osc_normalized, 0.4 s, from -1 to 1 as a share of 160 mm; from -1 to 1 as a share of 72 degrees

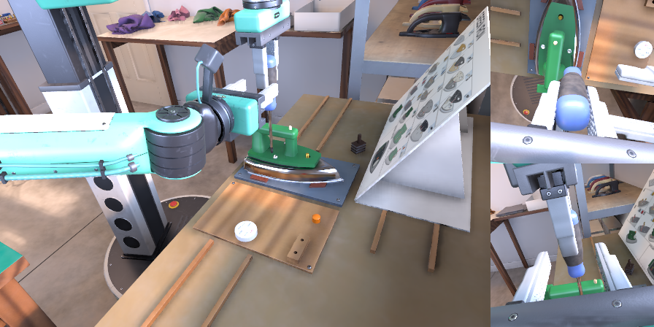R 435 -280 1033, 34 94 -8, 94 -34 -1, 52. L 448 -231 1032, -1 -1 -100, -35 -94 1, 29. Base. Camera 528 -794 1254, -20 79 -58, 98 17 -11

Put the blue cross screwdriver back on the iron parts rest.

[0.093, 0.256, -0.015, 0.006, -0.001, 0.001, 0.06, 0.000, 0.000, 0.000, 0.000, 0.000, 0.000, 0.67, 0.000, 0.000, 0.000]
